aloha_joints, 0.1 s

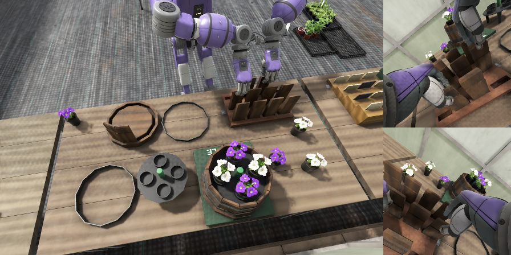R joints 103 13 -105 91 50 -78 98, 527 28 173, 0 0 -100, 98 -18 0, 26, tips 15 26 125, 21 67 126, 4 68 126, -13 68 122. L joints 113 52 -125 114 41 -45 78, 483 179 141, 0 0 -100, -98 18 0, 17, tips 15 -31 124, 21 -63 125, 4 -62 126, -12 -63 122. Torso joints 508. Base. Camera 1024 -364 838, -49 15 -86, 33 94 -3
[1.975, 0.909, -2.189, 1.998, 0.708, -0.790, 1.366, 0.18, 0.015, -0.031, 0.124, 0.021, -0.063, 0.125, 0.004, -0.062, 0.126, -0.012, -0.063, 0.122, 1.793, 0.226, -1.824, 1.594, 0.872, -1.356, 1.714, 0.27, 0.015, 0.026, 0.125, 0.021, 0.067, 0.126, 0.004, 0.068, 0.126, -0.013, 0.068, 0.122, 0.508, 0.000, 0.000, 0.000]

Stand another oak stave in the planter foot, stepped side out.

[1.972, 0.908, -2.186, 1.997, 0.702, -0.791, 1.370, 0.09, 0.015, -0.035, 0.124, 0.021, -0.060, 0.125, 0.004, -0.056, 0.126, -0.012, -0.058, 0.122, 1.755, 0.217, -1.850, 1.575, 0.826, -1.329, 1.745, 0.18, 0.015, 0.032, 0.125, 0.021, 0.062, 0.126, 0.004, 0.063, 0.126, -0.013, 0.064, 0.122, 0.508, 0.000, 0.000, 0.000]
